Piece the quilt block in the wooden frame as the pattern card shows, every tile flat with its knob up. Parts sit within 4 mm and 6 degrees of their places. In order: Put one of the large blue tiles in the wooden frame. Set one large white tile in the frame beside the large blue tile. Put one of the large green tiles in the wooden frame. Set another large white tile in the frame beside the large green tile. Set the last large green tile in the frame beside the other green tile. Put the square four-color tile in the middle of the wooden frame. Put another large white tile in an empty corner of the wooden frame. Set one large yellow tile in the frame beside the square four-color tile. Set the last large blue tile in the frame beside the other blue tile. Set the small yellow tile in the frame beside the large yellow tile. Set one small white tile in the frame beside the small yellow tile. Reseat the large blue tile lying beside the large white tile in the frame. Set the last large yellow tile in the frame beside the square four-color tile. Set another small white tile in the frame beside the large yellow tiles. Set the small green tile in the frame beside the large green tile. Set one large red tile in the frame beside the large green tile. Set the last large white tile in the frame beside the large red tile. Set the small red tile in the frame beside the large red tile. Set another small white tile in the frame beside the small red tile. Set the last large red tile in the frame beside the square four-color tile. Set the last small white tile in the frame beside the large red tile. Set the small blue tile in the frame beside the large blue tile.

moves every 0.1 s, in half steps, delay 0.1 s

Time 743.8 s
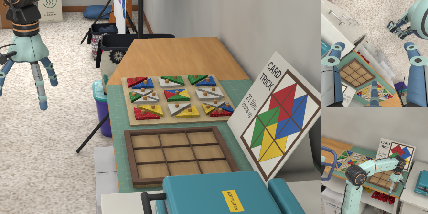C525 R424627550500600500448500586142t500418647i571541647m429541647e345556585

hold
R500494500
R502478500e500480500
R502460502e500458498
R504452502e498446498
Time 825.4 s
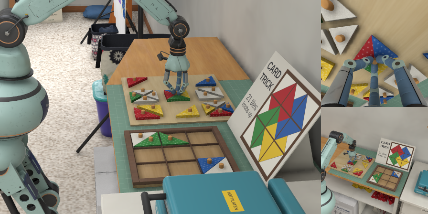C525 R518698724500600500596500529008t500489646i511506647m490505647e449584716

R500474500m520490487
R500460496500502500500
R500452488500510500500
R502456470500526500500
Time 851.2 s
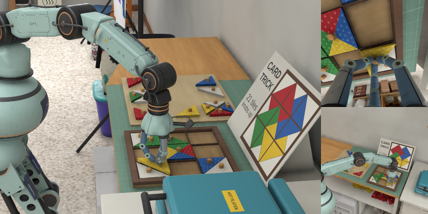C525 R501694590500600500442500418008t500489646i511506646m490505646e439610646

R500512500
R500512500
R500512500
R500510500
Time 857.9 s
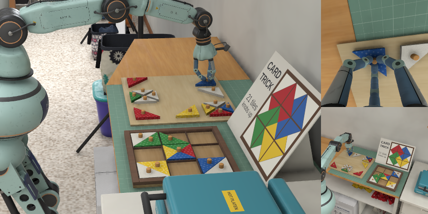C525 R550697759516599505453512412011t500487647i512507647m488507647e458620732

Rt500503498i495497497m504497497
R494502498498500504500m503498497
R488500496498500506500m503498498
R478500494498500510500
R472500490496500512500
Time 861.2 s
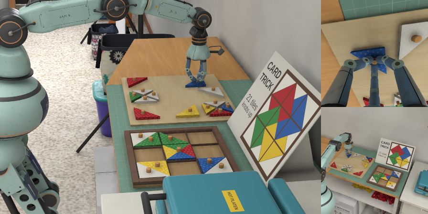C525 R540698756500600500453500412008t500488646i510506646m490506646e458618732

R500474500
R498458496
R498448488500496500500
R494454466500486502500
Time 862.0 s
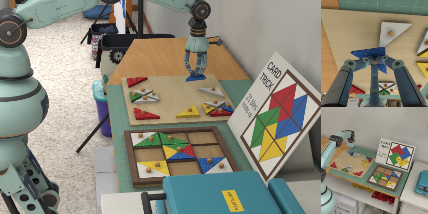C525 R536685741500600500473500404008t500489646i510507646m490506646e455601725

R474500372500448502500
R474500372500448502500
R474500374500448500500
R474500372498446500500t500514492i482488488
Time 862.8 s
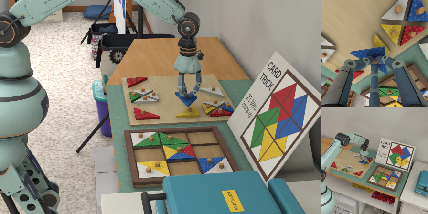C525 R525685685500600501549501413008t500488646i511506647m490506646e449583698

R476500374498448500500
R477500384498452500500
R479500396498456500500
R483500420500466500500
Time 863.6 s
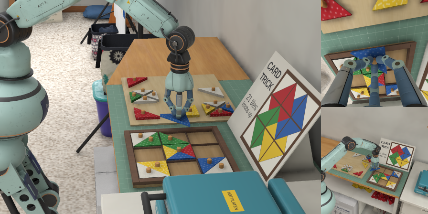C525 R517685648500600500587500450008t500488646i511506647m490506646e445585678

hold
R500500500
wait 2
B500497500
B500493500
B500487500
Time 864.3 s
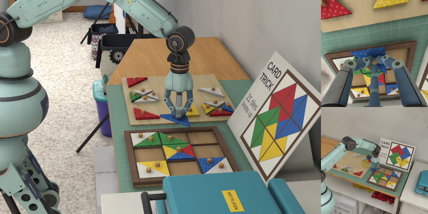C525 R517685647500600500587500450008t500488646i511506647m490506646e445585678

B499482500
B499478500
B499474500
B499470500
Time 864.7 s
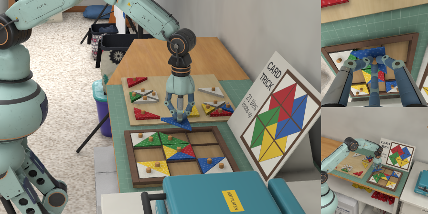C525 R518685640500600500587500450008t500488646i511506647m490506646e446585671

B499467500
B499466500
B499464500
B499464500
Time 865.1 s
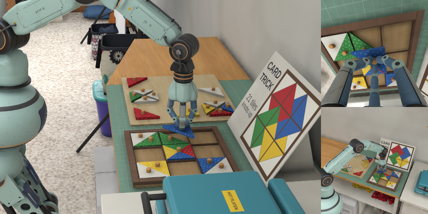C525 R520685626500600500587500450008t500488646i511506647m490506646e448585657

B499463500
B499464500
B498466500
R500498502500498500500 B498469500
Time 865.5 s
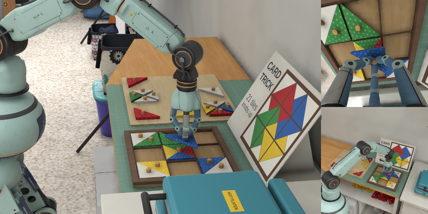C525 R522685610500600500587500450008t500488646i511506647m490506646e450585641

B499472500
B500475500
B500480500
B499484500
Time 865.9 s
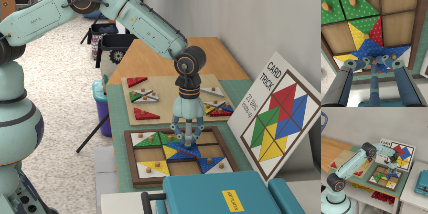C525 R523685598500600500587500451008t500488646i511506647m490506646e451585628

B499489500
Rt501514492m518489487 B500495500
hold
hold
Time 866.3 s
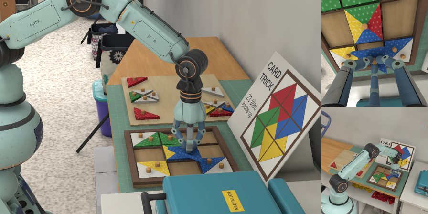C525 R524685592500600500587500451008t500488646i511506647m490506646e452585623

hold
hold
hold
hold
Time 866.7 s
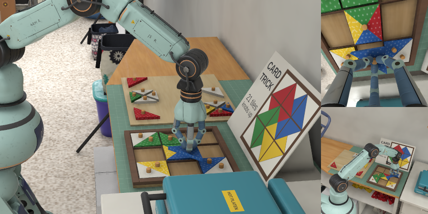C525 R524685593500600500587500451008t500488646i511506646m490506646e452585623

R500500500
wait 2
R500506500
R500512500
R500520500
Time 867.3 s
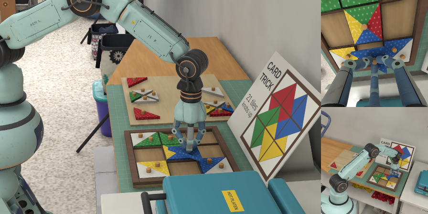C525 R524686593500600500587500451008t500488646i511506646m490506646e452585623

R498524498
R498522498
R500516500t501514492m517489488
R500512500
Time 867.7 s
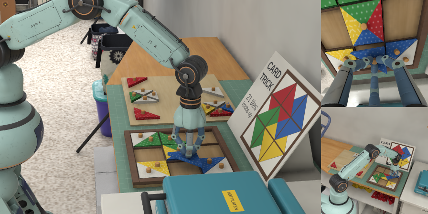C525 R524690592500600500587500451008t500488646i511506646m490506646e453587623

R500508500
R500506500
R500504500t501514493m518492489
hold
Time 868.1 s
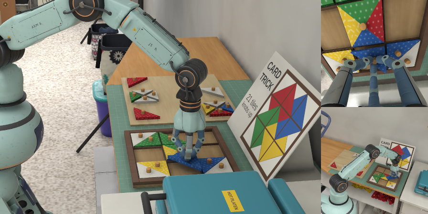C525 R524692593500600500587500451002t500491645i508504645m492502644e454588622

Ri487493491
Rt500500502i501500503m500502503
Ri500500503
Rt500501502
Rt500500501i501500500m499501500
Rt500489500i510506499m491506500
R500498500
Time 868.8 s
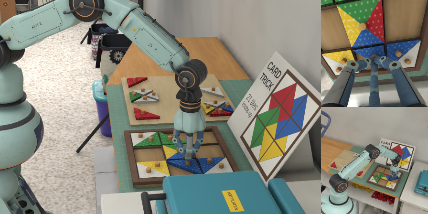C525 R524693593500600500587500451001t500492647i507504647m492504647e454588622

hold
hold
hold
hold
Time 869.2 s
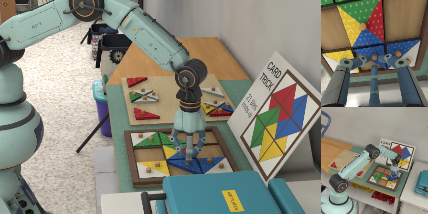C525 R524692593500600500587500451023t500481647i517510646m484509647e453588622

hold
R500498500
R500494500
R500488500
R500480500
R500474500500500498500
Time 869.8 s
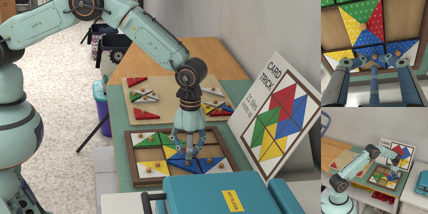C525 R524691593500600500587500451023t500480647i517510646m483510647e453587623

R498476500502500496500
R496482500504500492500
R498490502504500490500
R498500502504500492500
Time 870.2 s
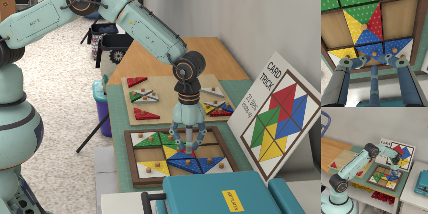C525 R523686593504600501587497451023t500480647i517510646m483510647e451583623

R498506500504500494500
R500508500502500496500
R500508500
R500508502
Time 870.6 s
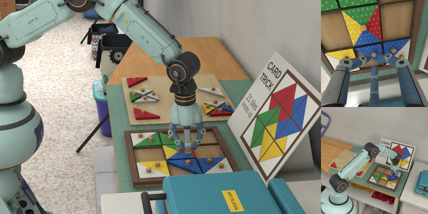C525 R523687593509600503587494450023t500480647i517510646m483510647e449582622

R500506500
R500506500
hold
hold
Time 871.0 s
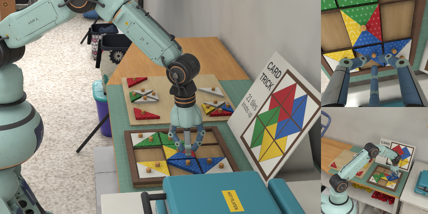C525 R523688593509600503587494450023t500480647i517510646m483510647e450582622

hold
R500508500
R498520498500500502500
R498530498
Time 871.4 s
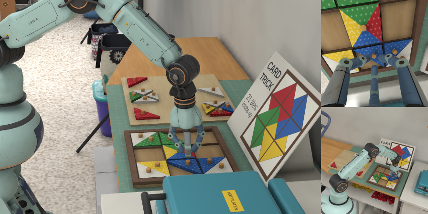C525 R523690593509600503587494450023t500480647i517510646m483510647e450583622

R500532500
R500526500
R500518500
R500510500
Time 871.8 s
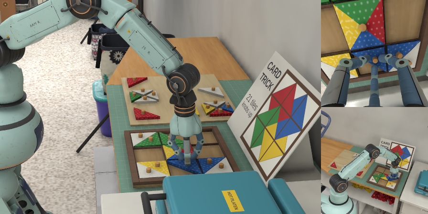C525 R523696593508600503587495450023t500480647i517510646m483510647e452586621

hold
hold
Rt500505500i496498500m505497500
hold
Rt500505500
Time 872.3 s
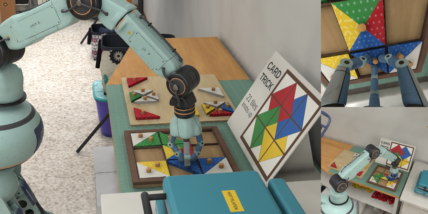C525 R523696593508600503587495450020t500483647i516509646m485509647e452587621

Rt500505500i496497500m505497500
Rt500505500i496497500m505497500
Rt500505500i500499500m501500499
Rt500506500i501500500m500500499
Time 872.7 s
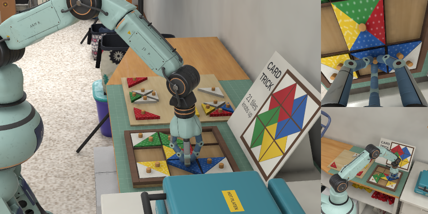C525 R523696593508600503587495450011t500488647i513507647m488506648e452587621

Rt500504498i494497497m507496496
Rt500508495i486492493m515491492
Rt500513491i479488487m522487486
R500494500t500514491i479489487
R500484500m521490487
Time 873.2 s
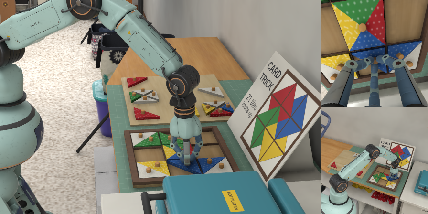C525 R523696593508600503587495450008t500490646i512506646m489505647e452587621

R500470500
R500458500500500502500t500513493
R502458500498502504500
R504470500498506506500
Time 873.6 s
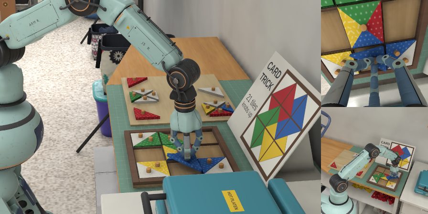C525 R523690593508600503587495450007t500491646i512506646m490505647e451584622

R506488502498506508500
R506508502496506510500
R504520502496506508500
R502526502
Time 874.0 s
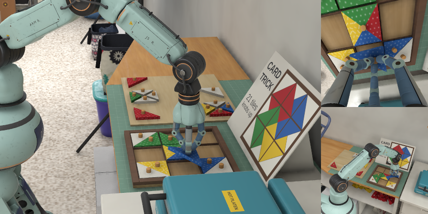C525 R524687593502600501585499447007t500491646i512506646m490505647e452585623

R500524500
R500516500
R500508500500500500500
R500504500i479491487m521491487
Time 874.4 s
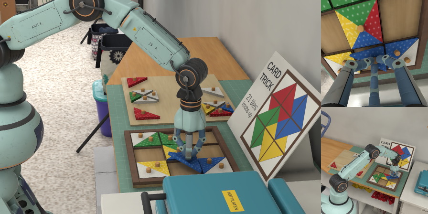C525 R524692593500600500584500446007t500491646i512506646m490505647e454588623

R500502500
hold
hold
R500502498500506500500
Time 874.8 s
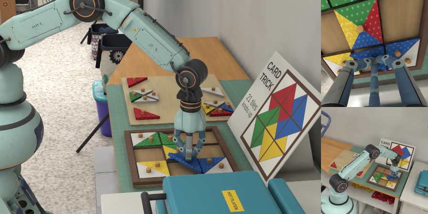C525 R524693593500600500584500446007t500491646i512506646m490506647e454588623

R502504498500512500500
R502506498500510500500
R500508498500506500500
R500510498
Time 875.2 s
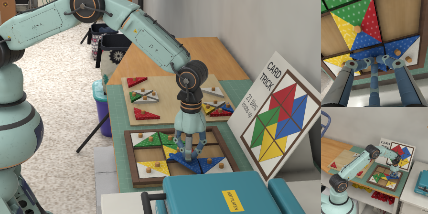C525 R524694593500600500581500441007t500491646i512506646m490506646e454589622

R500512498
R500512498i478493487m520491488
R502514498
R504514500
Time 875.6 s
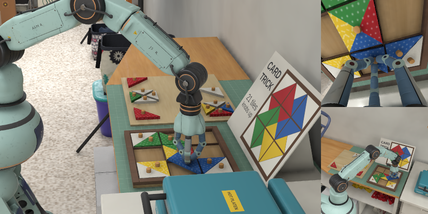C525 R524695593500600500580500440007t500491646i512505646m490505646e454590622

R504514502
R504514502
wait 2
R504508502
R502504502
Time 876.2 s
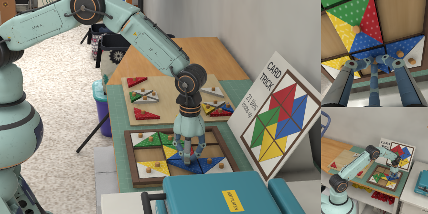C525 R524696593501600500580500440007t500490646i512505646m490505647e455590622

hold
R502506500
R502510500t500514492i478495488m521492488
R502514502
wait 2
R502508500
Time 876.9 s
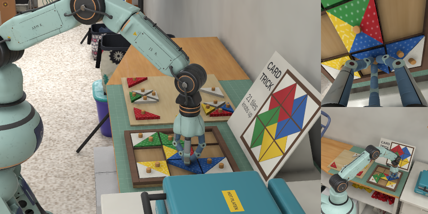C525 R524696593501600500580499440007t500491646i512506646m490505647e455590622

R500504500
R500504500
R500506500
R500510500
R500514500
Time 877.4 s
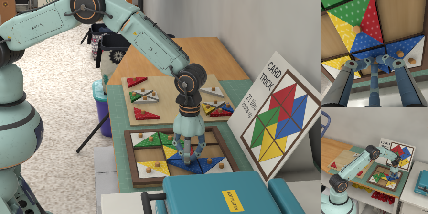C525 R524696593501600500580500440007t500491646i512506646m490506647e454590622

hold
hold
R500502500
R500492500
R500488500
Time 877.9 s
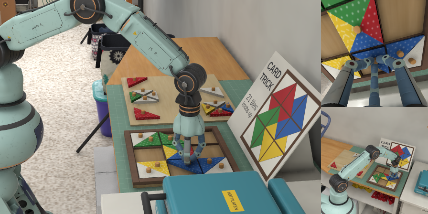C525 R523696593501600500580500440007t500491646i512506646m490506647e454590622

R500486500
R500488500t500512493i477494487m521490487
R500490498
Rt500507496i482496491m515493492
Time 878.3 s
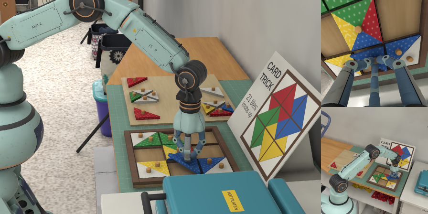C525 R524693593500600500580500440006t500492645i511507646m490506647e454588622

hold
Rm517493491
Rt500507496
Ri487496493
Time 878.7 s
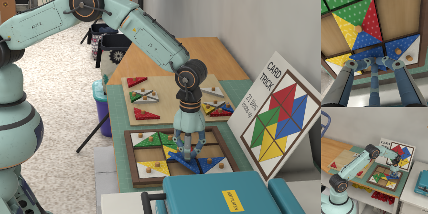C525 R524693593500600500580500440005t500492645i508508645m490506647e454588622

Rm516492490
hold
R500502500i488496494
R502504500500502498500
R502504500500502496500
R502504500500500494500
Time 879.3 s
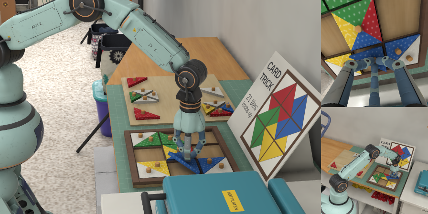C525 R524693593501600500580500440005t500491646i508507645m491506647e454588622

R500506500t500508496i488496494m516493491
R500508500
R502510500t500510495i487495493m518493490
R502514500t500512493i485494492m520492488
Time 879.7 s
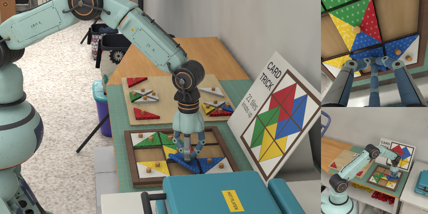C525 R524694593504600500580497439005t500491646i508507645m490506647e453587622

R502518500t500514492i484494491m522491487
R502518500t500513493i486494493m520492488
R502518500t500508495i491497496m516494491
R504520502t500509495i490497496m518494490
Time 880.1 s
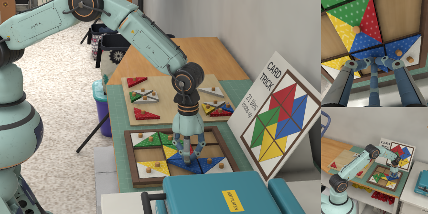C525 R524695593504600500580497440005t500491646i508506645m490505647e453588622

R504520502
Rt500510495i490493494m517492490
Rt500511494i489492493m518492489
Rt500512494i488492493m519491489
Rt500510495i490494495m515494492
Rt500503499i497498499m505498498
Rt500499500i501501500m499501500
R502516502t500497500i503502500m497502500
R502512502t500495500i505503501m496503500
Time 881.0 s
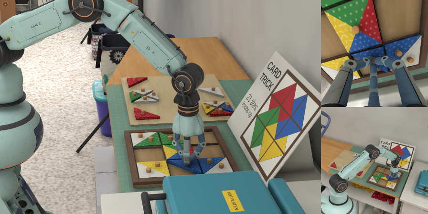C525 R524696593504600500580497440007t500488646i508505643m488504647e454589622

R502500502t500492500i510505503m494506499
R500482502t500492500i513507505m495506499
R500460500t500496500m497504499
R500448500i502501501m500501500
